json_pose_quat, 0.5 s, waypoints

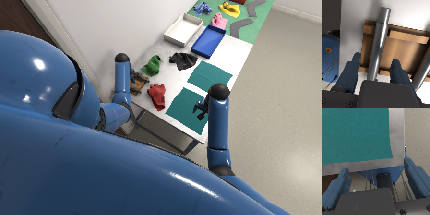R 461 -13 154, 0 0 -100, 0 -100 0, 94. L 471 497 55, 0 0 -100, 100 0 0, 52. Base. Head 30 64. Camera 84 31 861, 38 22 -90, 50 -87 0
{"right": {"position": [0.461, -0.013, 0.154], "rotation": [0.000, 1.000, 0.000, 0.000], "gripper": 0.094}, "left": {"position": [0.471, 0.497, 0.055], "rotation": [0.001, -0.707, -0.707, 0.000], "gripper": 0.052}, "base": [0.000, 0.000, 0.000], "head": [0.524, 1.114]}

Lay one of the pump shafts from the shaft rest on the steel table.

{"left": {"position": [0.472, 0.497, 0.024], "rotation": [0.000, -0.708, -0.707, 0.000], "gripper": 0.045}}
